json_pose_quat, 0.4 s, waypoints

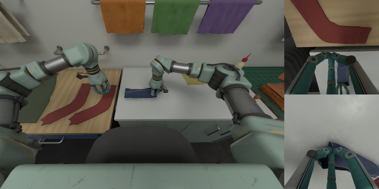R 524 -90 446, 0 -1 -100, -1 100 -1, 1, tips 0 -7 147, 5 7 147, -9 5 146. L 467 227 538, -1 -1 -100, 88 48 -1, 0, tips 0 6 146, 7 -5 147, -7 -5 147. Base. Head 0 52. Camera 102 1 973, 62 0 -79, 0 -100 0
{"right": {"position": [0.524, -0.090, 0.446], "rotation": [0.000, -0.007, 1.000, -0.004], "gripper": 0.001, "thumb": [0.000, -0.007, 0.147], "index": [0.005, 0.007, 0.147], "middle": [-0.009, 0.005, 0.146]}, "left": {"position": [0.467, 0.227, 0.538], "rotation": [0.000, 0.511, 0.860, -0.007], "gripper": 0.000, "thumb": [0.000, 0.006, 0.146], "index": [0.007, -0.005, 0.147], "middle": [-0.007, -0.005, 0.147]}, "base": [0.000, 0.000, 0.000], "head": [-0.002, 0.902]}

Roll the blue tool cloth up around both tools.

{"right": {"position": [0.524, -0.091, 0.444], "gripper": 0.022, "thumb": [0.000, 0.014, 0.133], "index": [-0.021, -0.012, 0.125], "middle": [0.017, -0.010, 0.127]}, "left": {"position": [0.459, 0.229, 0.539], "rotation": [0.001, 0.567, 0.824, -0.007], "thumb": [0.000, 0.003, 0.145], "index": [0.003, -0.003, 0.144], "middle": [-0.003, -0.002, 0.144]}}
